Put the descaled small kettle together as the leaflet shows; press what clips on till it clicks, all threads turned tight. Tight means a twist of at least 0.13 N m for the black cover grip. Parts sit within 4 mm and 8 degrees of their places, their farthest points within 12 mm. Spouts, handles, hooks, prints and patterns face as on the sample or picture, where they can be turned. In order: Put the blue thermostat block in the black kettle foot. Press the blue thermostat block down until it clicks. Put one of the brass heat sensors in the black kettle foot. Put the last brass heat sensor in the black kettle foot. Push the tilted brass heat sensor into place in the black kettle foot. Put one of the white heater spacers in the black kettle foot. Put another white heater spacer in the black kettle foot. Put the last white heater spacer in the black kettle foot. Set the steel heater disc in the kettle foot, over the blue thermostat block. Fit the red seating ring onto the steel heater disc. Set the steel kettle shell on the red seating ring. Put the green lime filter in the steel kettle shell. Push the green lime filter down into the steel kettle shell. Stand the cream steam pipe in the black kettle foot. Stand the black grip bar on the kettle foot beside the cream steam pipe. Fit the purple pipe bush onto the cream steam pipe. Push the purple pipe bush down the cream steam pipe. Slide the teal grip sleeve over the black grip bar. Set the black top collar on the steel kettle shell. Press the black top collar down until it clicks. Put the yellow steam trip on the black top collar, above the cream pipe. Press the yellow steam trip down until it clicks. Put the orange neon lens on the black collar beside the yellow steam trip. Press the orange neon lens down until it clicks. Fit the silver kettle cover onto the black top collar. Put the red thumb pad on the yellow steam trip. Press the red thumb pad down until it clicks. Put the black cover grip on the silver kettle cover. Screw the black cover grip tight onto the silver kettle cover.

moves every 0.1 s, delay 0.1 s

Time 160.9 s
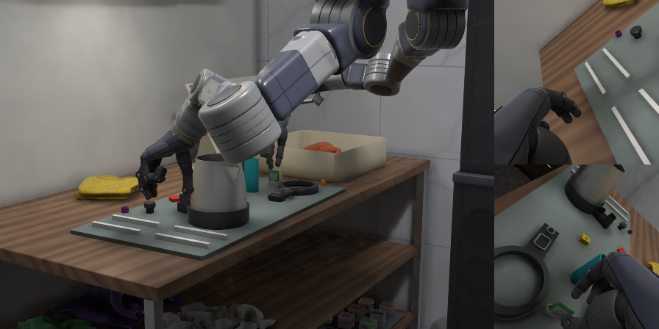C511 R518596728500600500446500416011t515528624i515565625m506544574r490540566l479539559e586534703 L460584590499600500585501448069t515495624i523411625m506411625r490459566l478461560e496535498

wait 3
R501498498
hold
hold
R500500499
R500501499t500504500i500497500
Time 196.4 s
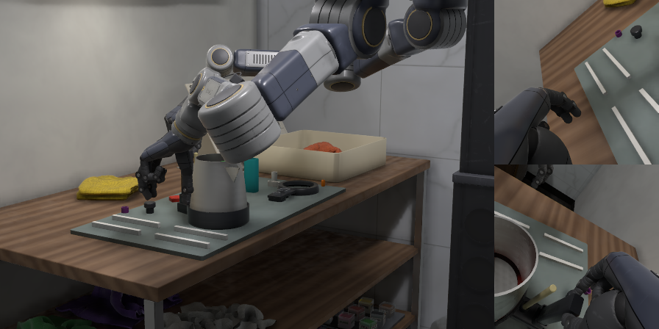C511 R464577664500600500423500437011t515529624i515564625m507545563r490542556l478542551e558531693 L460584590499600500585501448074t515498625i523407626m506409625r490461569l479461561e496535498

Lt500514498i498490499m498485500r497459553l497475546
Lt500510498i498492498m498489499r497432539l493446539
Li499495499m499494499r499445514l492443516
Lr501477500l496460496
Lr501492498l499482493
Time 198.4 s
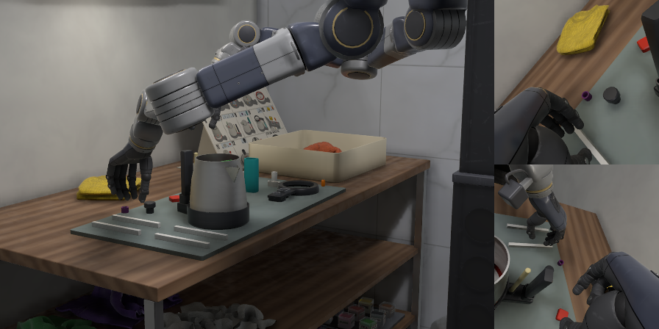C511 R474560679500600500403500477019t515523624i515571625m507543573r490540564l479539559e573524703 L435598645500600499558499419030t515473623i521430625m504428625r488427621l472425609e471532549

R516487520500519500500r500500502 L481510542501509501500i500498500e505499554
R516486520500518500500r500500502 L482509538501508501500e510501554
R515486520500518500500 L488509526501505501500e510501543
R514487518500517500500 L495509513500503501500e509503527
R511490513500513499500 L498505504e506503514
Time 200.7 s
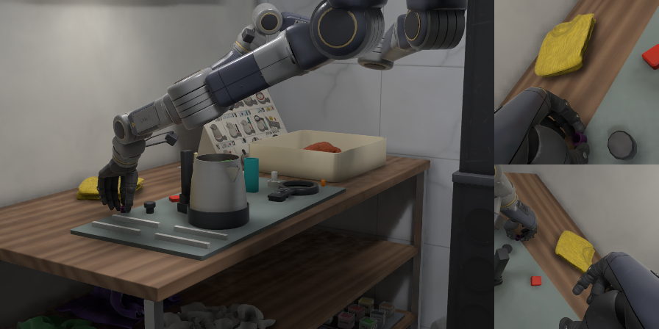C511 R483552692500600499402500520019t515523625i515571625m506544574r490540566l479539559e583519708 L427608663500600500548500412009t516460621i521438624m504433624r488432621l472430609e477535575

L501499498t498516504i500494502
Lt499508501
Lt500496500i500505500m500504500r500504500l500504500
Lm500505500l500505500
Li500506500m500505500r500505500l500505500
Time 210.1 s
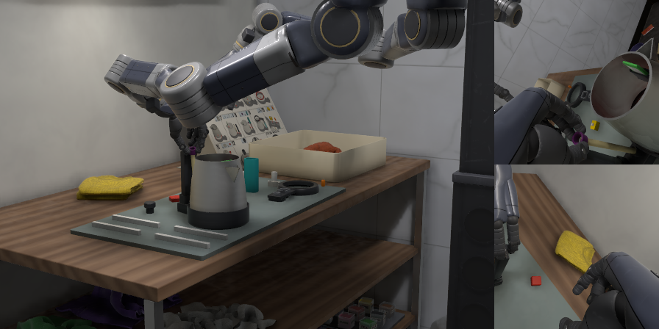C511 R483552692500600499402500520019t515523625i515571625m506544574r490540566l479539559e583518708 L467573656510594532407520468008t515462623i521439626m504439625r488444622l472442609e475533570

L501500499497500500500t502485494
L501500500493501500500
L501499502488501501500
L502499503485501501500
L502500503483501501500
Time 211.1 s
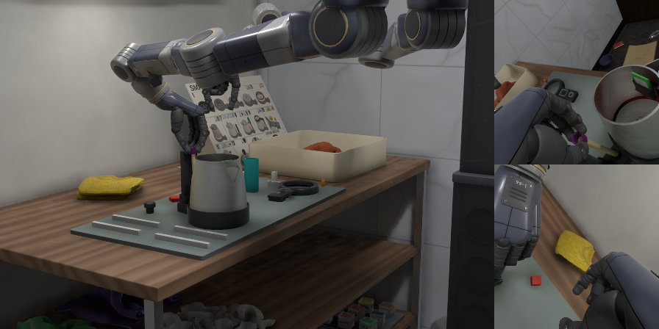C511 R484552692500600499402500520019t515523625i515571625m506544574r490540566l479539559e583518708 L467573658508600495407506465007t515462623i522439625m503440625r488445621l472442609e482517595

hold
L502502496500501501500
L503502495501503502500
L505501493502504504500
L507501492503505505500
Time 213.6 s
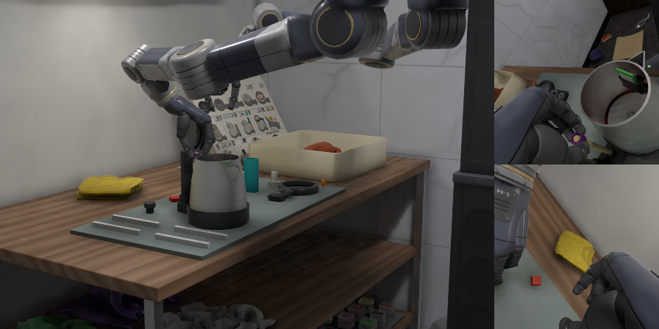C511 R484552692500600499402500520019t515523625i515571625m506544574r490540566l479539559e583518708 L469576656500600500404500473007t516463624i520440624m504441624r488444621l472442609e477523585

hold
hold
L501499499500500500500
hold
hold
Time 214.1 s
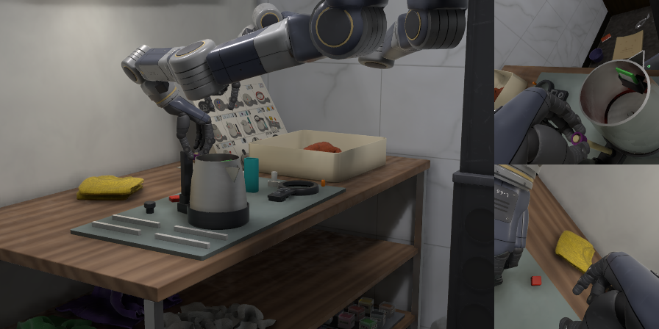C511 R483552692500600499402500520019t515523625i515571625m506544574r490540566l479539559e583518708 L469576656500600500404500473007t516463624i520440624m504441624r488444621l472442609e477523585

L501500498
Lt500481493
Lt500487496i500508498m501504499
L501502498t500497499i500502500m500501500
L501504498t500501500i500499500m500499500r500499500l500499500
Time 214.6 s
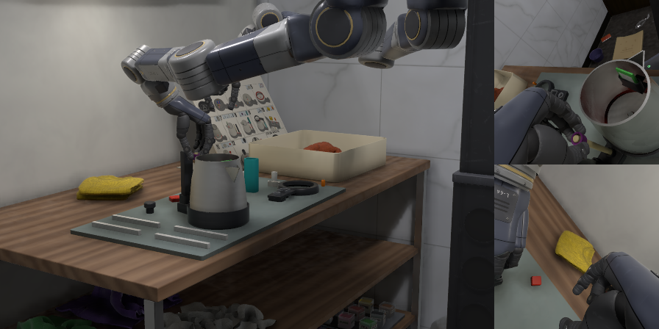C511 R484551692500600499402500520019t515523625i515571625m506544574r490540566l479539559e583518708 L469576656500600501404501473008t515463624i521439625m504440625r488444621l472442609e477523585

Lt500502500i499498500m500498500r500497500l500497500
Lt500503500i500497500m500496500r500496500l500496500
Lt500506500i500495500m500495500r500493500l500493500
Lt500507500i500495500m500495500r500492500l500492500
Li500497500m500498500
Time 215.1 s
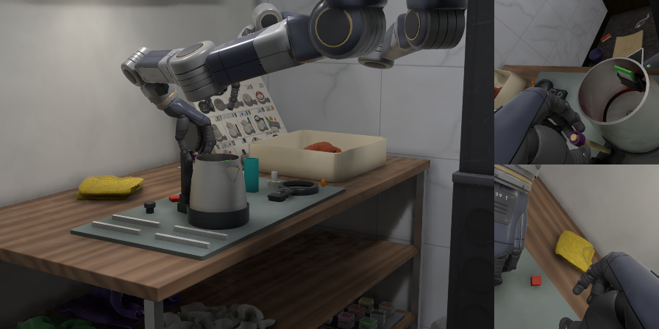C511 R483552692500600499402500520019t515523625i515571625m506544574r490540566l479539559e583518708 L469577656500600500404500473021t515470624i521434625m503434625r488436621l472434609e477524585

Li500501500
Li500501500
L501497499
L501492499
L501487499499500501500
L503485499497497504500m501500501
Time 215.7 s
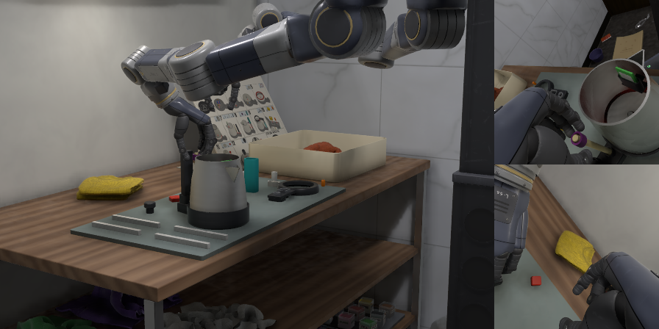C511 R483552692500600499402500520019t515523625i515571625m506544574r490540566l479539559e583518708 L469575656500600500404500473023t515472624i521434625m503434625r488433621l472431609e477522585

L505487500496494508500
L505494502494492511500
L506500503493490512500
L507503504493489513500
L506503504493489513500
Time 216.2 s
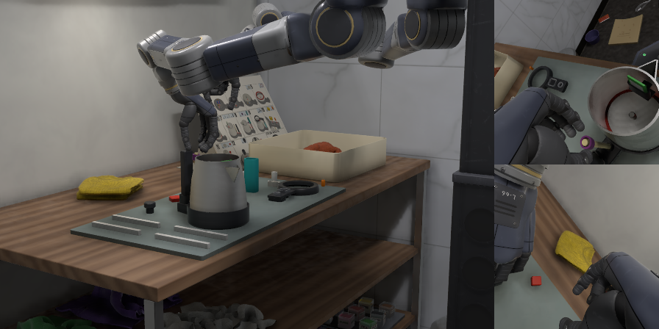C511 R483552692500600499402500520019t515523625i515571625m506544574r490540566l479539559e583518708 L471572657483598488410480461024t515472624i521434625m504434626r488433621l472431609e476520583

L506502504493489513500e502491508
L507502503493489514500
L506502503493489514500
L506503504493490513500
L506503504493490512500
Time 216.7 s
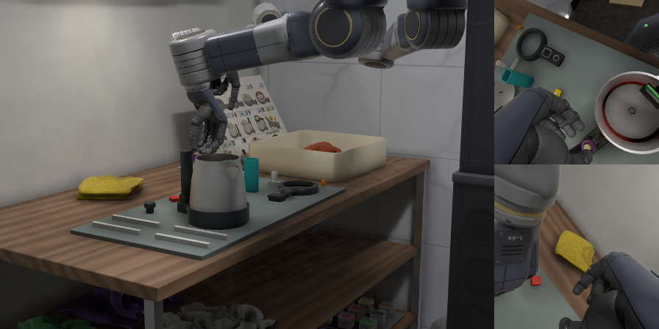C511 R483552692500600499402500520019t515523625i515571625m506544574r490540566l479539559e583518708 L473573659463588470428452449023t515472624i521434625m504434626r488433621l472431609e478516588

L506503504494491511500
L507503505496493508500
L507503505498496504500
L504501502499499502500
L502500499
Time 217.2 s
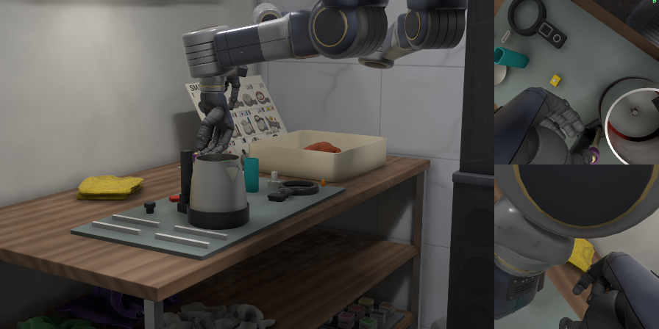C511 R484552692500600499402500520019t515523625i515571625m506544574r490540566l479539559e583518708 L476575662456579457443438445023t515472624i521434625m504434626r488433621l472431609e482515595

hold
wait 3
L500500498
hold
hold
L500503497
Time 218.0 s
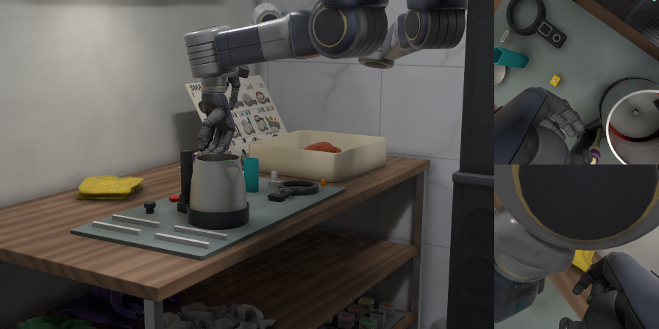C511 R483552692500600499402500520019t515523625i515571625m506544574r490540566l479539559e583518708 L476575662455579457443438446023t515472624i521434625m504434626r488433621l472431609e482515595

L499508496
L498511496
L498512497
L499516497
L498519496t501492499
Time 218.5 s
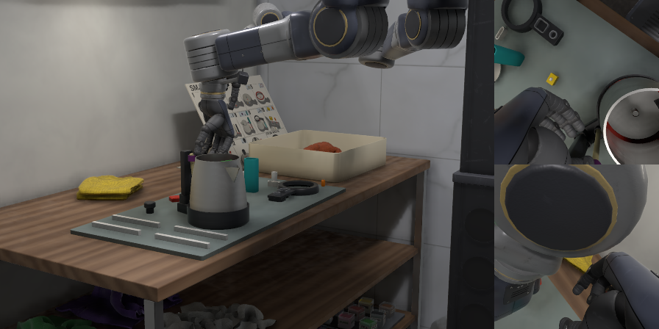C511 R484551692500600499402500520019t515523625i515571625m506544574r490540566l479539559e583518708 L475580661454578457444438446033t514482625i521434625m504434626r488433621l472431609e482518595

L497521496t502488499e501507500
L496522496t502486499
L497524496t502486498
L498525497t502486498
L499526497t502487498
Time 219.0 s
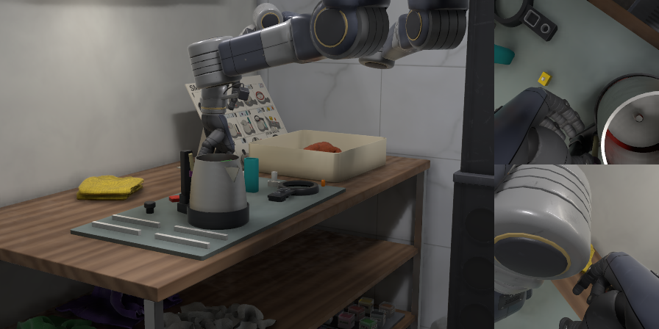C511 R484552692500600499402500520019t515523625i515571625m506544574r490540566l479539559e583518708 L475589661454578457444437446027t515476625i521434625m504434626r488433621l472431609e484522595

L499526497t502488498
L499526497t502488498
L499524498
L499521497t501490498
L498518496
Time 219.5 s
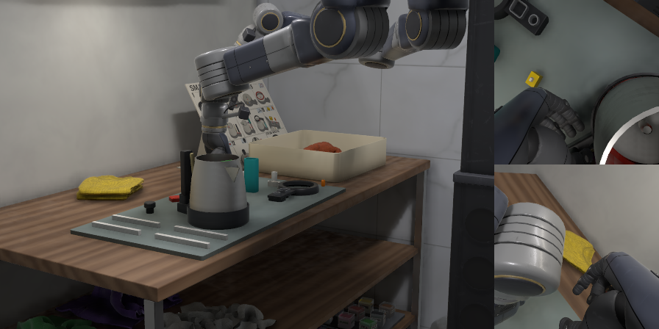C511 R484552692500600499402500520019t515523625i515571625m506544574r490540566l479539559e583518708 L475600661454578457444437446021t516470624i521434625m504434626r488433621l472431609e487527597

L496514494t500493498
L495514492
L493514492
L493512493
L494504494t501487497
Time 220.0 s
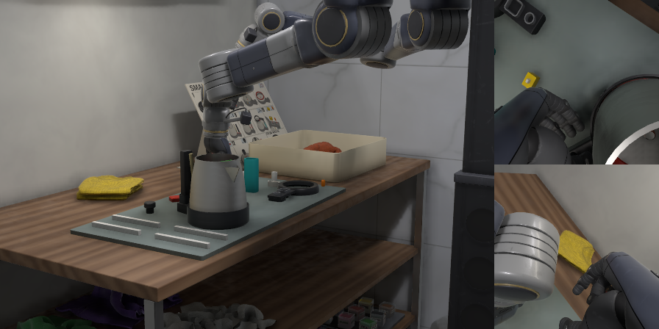C511 R484551692500600499402500520019t515523625i515571625m506544574r490540566l479539559e583518708 L476601662453577457444437446026t515475625i521434625m504434626r488433621l472431609e488527597

L496494495
L499475498t501489498e491486496
L503455501
L503445499t499505502
L501447496t499509502
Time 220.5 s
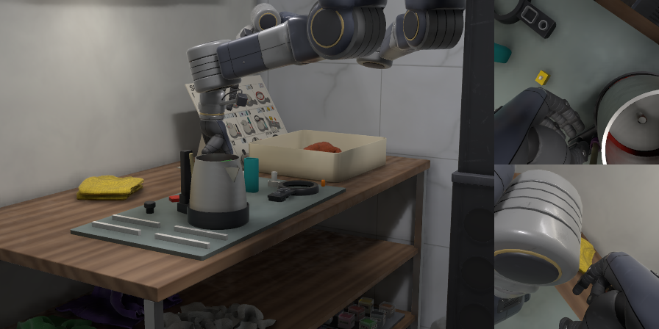C511 R483552692500600499402500519019t515523625i515571625m506544574r490540566l479539559e583518708 L475585661455579458443438445015t516464623i521434625m504434626r488433621l472431609e483519595

L496461494t499509502
L494478493
L495491494
hold
hold
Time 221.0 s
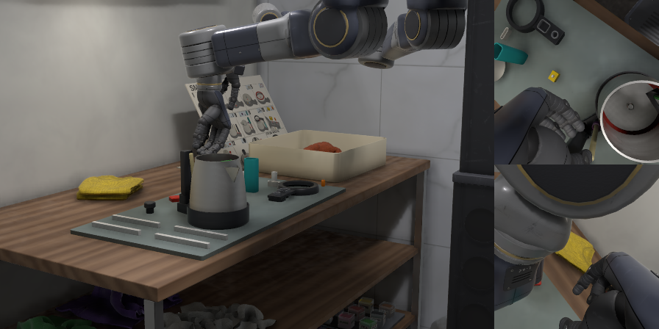C511 R483552692500600499402500520019t515523625i515571625m506544574r490540566l479539559e583518708 L473573659455579458443438446023t515472625i521434625m504434626r488433621l472431609e480515592

hold
L498501497
L495503496e499497499
L493504495e499499500
L494503496e500501499
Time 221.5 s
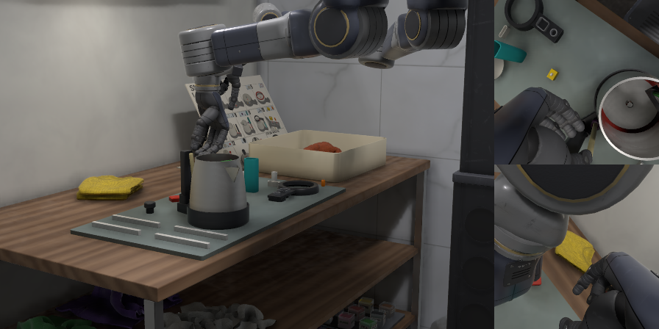C511 R484552692500600499402500520019t515523625i515571625m506544574r490540566l479539559e583518708 L471574658455579457443438446023t515472625i521434625m504434626r488433621l472431609e480514592

L497503497
L500503498
L501504498
L501503499
L503502500
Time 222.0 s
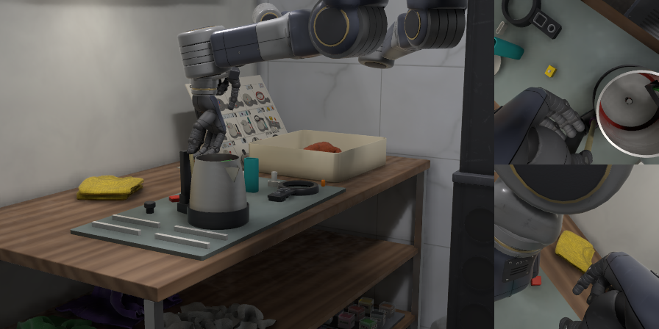C511 R484552692500600499402500520019t515523625i515571625m506544574r490540566l479539559e583518708 L470576658455579457443438446025t515474625i521434625m504434626r488433621l472431609e480515591

L506502501
L508501502
L508501502t501497499
L505502501t501496499
Lt501495499
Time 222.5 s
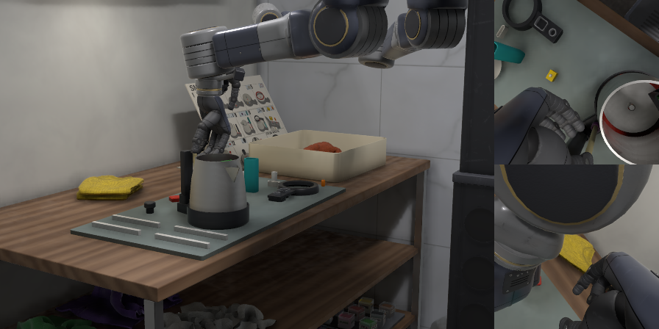C511 R484552692500600499402500520019t515523625i515571625m506544574r490540566l479539559e583518708 L473576660455578457444438446027t515476625i521434625m504434626r488433621l472431609e481515593

L500500498
L500497498t501494499
L500493498t501494499
L501490498
L501489498t500499500
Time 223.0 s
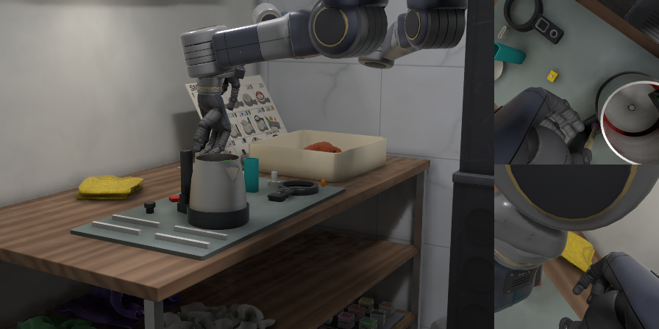C511 R483552692500600499402500520019t515523625i515571625m506544574r490540566l479539559e583518708 L473574660455579457443438446021t516470624i521434625m504434626r488433621l472431609e480515593

L501490498t499502501
L500493498t499503501
hold
Lt500501500
hold
L501500499
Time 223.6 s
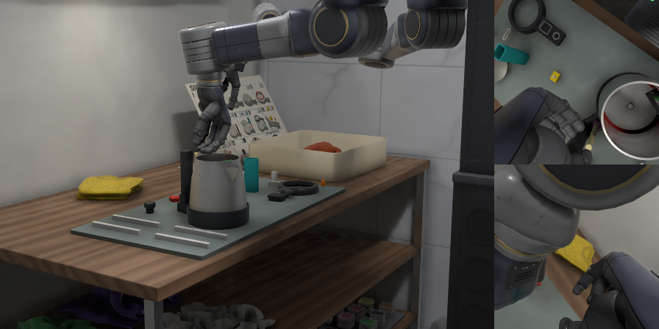C511 R483552692500600499402500520019t515523625i515571625m506544574r490540566l479539559e583518708 L473571659455579457443438446024t515473624i521434625m504434626r488433621l472431609e480513593

Rt500496500i500505501m500500504r500500501
Rt499486502i500516502m499502520r500498512l501498506
Rt500474500i501526500m498522542r498512541l501500525
Rt500471498i504524499m497555545r497539553l497523545
Rt500479497i503518497m499552528r496564539l491558538
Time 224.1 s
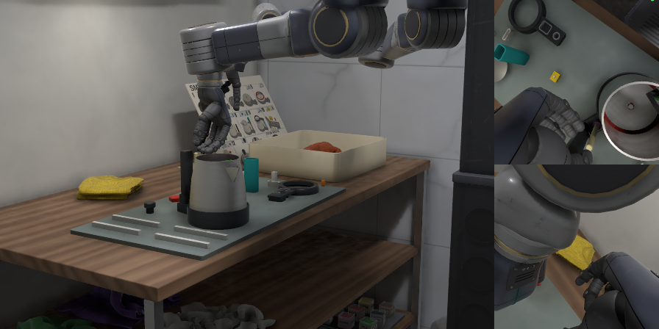C511 R483552692500600499402500520067t515499625i517597626m504566618r488551608l479540588e583518708 L473571660455579457443438446024t515473624i521434625m504434626r488433621l472431609e480513593

Ri505509498m500535508r500547515l493558517
Rt500496499i503504499m501517500r501525500
Rr501512498l500514495
R501500499t500503501i500496501m500496499r500500499l500491503 L500498498
R504505502500501500500t500512501i500488501m500489499r500491499l500484504 L500493498501499500500
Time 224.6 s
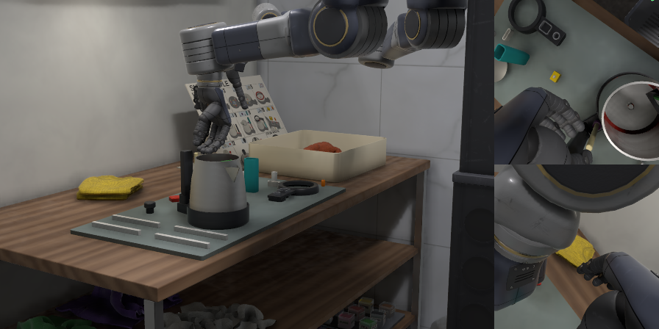C511 R484552692500600499402500520096t515488623i521604625m504603626r488603622l472597606e583518708 L473571660455579457443438446024t515473624i521434625m504434626r488433621l472431609e480513593

R508511506499503500500i500487501m500489500l500495502 L500486498502497499500
R515523514499506500500t500512500i500489500m500488500r500489500l501496501 L500479497504492497500
R522534522500509500500t500511500i500490500m500488500r499488500l501496500 L498477495506486495500
R525539526501510500500t500512500i500490500m500489500r500489500e528522497 L496482489507484496500e487495479
R525540526501511500500t500504500i500499500m499500500r500496500l499500500e527520495 L493489482508484497500
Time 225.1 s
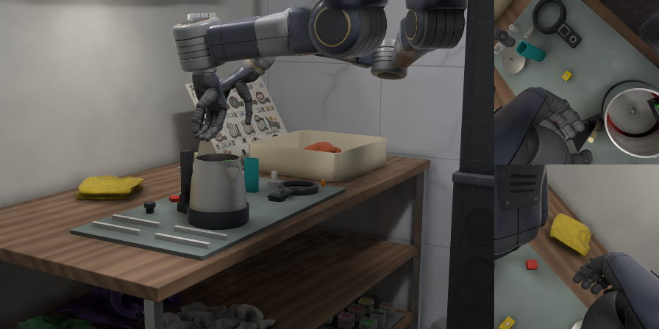C511 R492566702500600498405500532061t515508625i521584626m504583625r487583622l473583609e594527707 L473562658467584457452446431024t515473624i521434625m504434626r488433621l472431609e476511587

R525539525501511500500t501510500i500497500m500499500r500498500l499500500e525521493 L491495476509483497500
R522537523501510500500t500499500i500500499e522521491 L490499473509483498500
R516529516501506500500t500506500i500495500m500496500e514515493 L490500473509484498500
R509520508500503500500t500499500i500498500 L491499473509484498500
R504510502t500507499i500497500m500499500 L491500473509483498500
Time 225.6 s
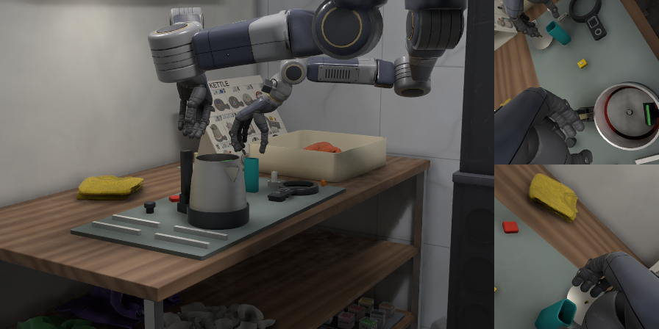C511 R502584713499600499411500545052t515514625i521581626m504581625r487581622l472583609e605537703 L468561645483592465475462411024t515473624i521434625m504434626r488433621l472431609e468516564

Rt500499500i500499500m500499500 L490500473509483498500
L490500473509484498500
Ri500501500 L491500473509484499500
L491500473509484499500e506513460
L491500473509484498500e509514461
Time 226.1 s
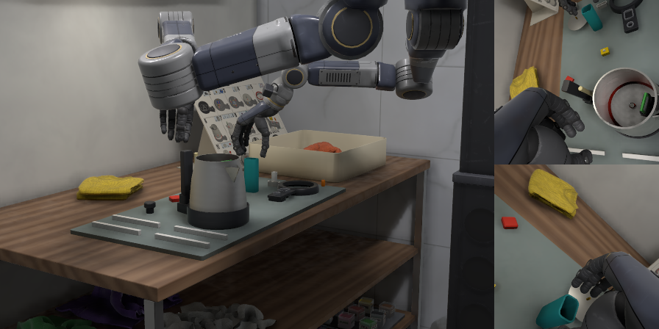C511 R502585713500600499411500545052t515514625i521580625m504580625r487581622l472583609e605537703 L463562631495598479504479402024t515473624i521434625m504434626r488433621l472431609e468524541

L492502475509483498500e512517463
L493505477509483499500e514518467
L495510482509484500500
L497513487508485501500
L499512493506489501500
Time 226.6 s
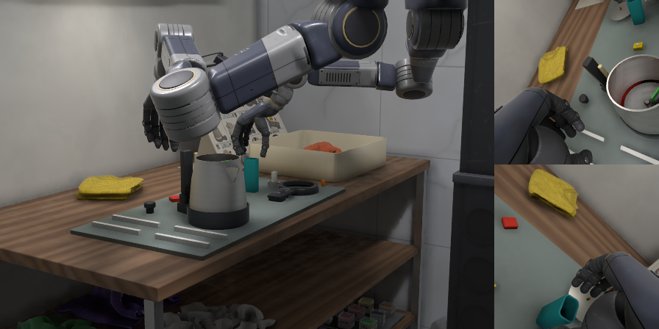C511 R502585712500600499411500545052t515514625i521581625m504580625r487581622l472583609e605537703 L459566621501600496534496406024t515473624i521434625m504434626r488433621l472431609e477535524

L500509497504493501500
R501500500 L501505499
L501501500500499501500
hold
hold
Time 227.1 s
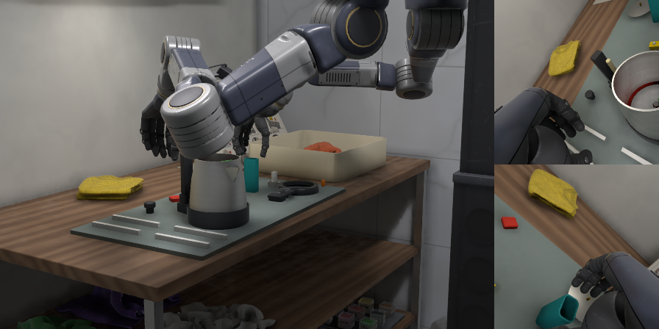C511 R502585713500600499411500545052t515514625i521581625m504580625r487581622l472583609e605537703 L459568621499600499540500408024t515473624i521434625m504434626r488433621l472431609e479538522

R501503499t500504500i500496500m500496500r500496500l501496500
R501508499i500498500m500499500r500495500
R501511500t500510499i500495500m500497500
R501512500t500502500i500498500m500499500l500499500
R501511500t500509498i500494499m500496499
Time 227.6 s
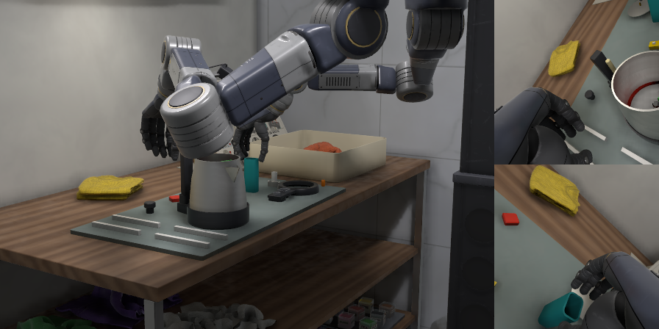C511 R502589713500600499411500545041t515521624i521576625m504577625r488577622l473579609e605539702 L459568621499600499540499408024t515473624i521434625m504434626r488433621l472431609e479538522

R501509500501500500500t500497500i500499500m500499500
R501505499i500501500
hold
hold
hold
hold
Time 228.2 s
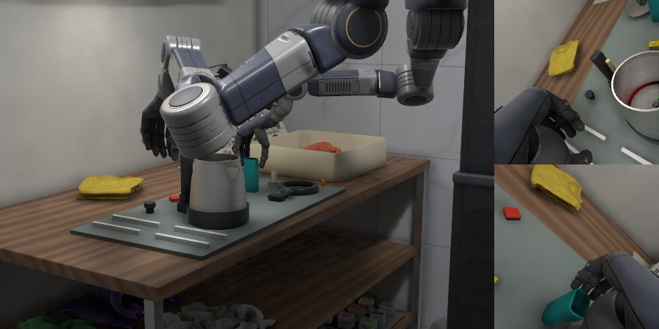C511 R502592713500600500411500545043t515518624i521576625m504576625r488577622l473579609e605541701 L459568621499600499540499408024t515473624i521434625m504434626r488433621l472431609e479538522

hold
R500499500
R500499501
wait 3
Rt500504500i500495500m500495500r500495500l500494500
hold
Rt500504500i500495500m500495500r500495500l500495500
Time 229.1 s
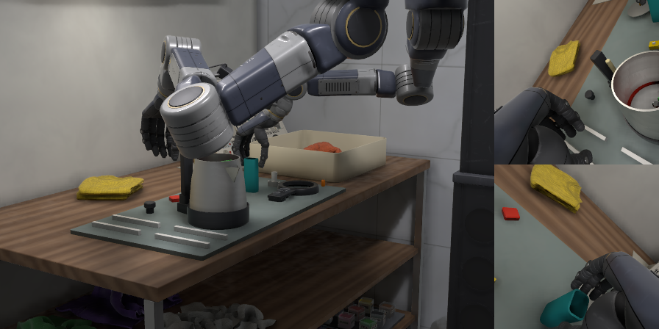C511 R502592713500600500411500545039t515520624i521574625m504573625r488574622l473576609e605540701 L459568621499600499540499408024t515473624i521434625m504434626r488433621l472431609e479538522

Rt500504500i500495500m500495500r500495500l500495500
Rm500495500r500495500l500495500
Rt500501500i501500500m500499500r500495500l500495500
Rt501510498i500496499m500499499
Rt502520495i500491498m500496498
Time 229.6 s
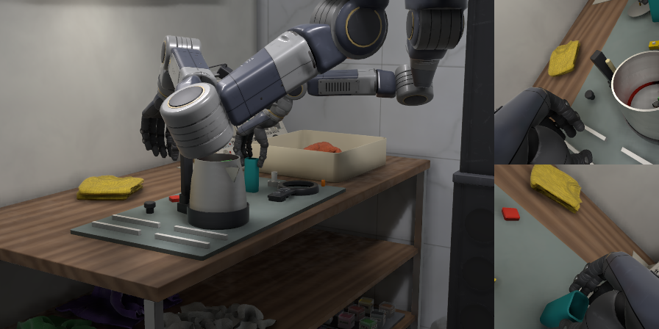C511 R502592713500600500411500545033t515522624i521570625m504570626r488566622l472568609e605540701 L459568620499600499540499408024t515473624i521434625m504434626r488433621l472431609e479538522

Rt502525493i499487497m500493498
Rm500492497
R501495499t501523493i499485496m500490497r500498500l500498500
R501488499500498500500i500484496
R499478498500494500500e499485508
